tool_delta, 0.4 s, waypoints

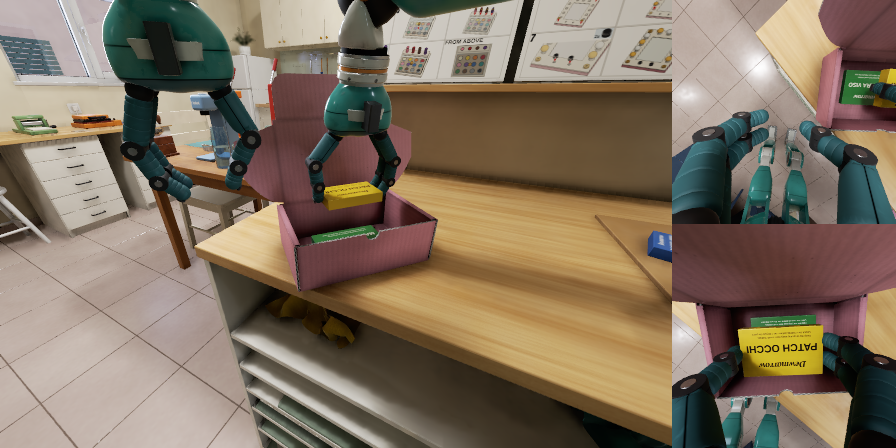R 24 136 375, -5 98 17, 94 -2 35, 84, tips 0 -53 146, 12 48 146, -12 48 147. L -140 85 265, -5 99 13, 94 0 34, 34, tips 0 26 146, 12 -25 147, -12 -25 147. Base. Head -13 28. Camera 1067, 0 47 88, 100 0 0

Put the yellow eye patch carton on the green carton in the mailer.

R496500522500500500485t500514500i500489500m500490500 L500500500500500500499t500501500i500500500m500500500 B500500500 E500500
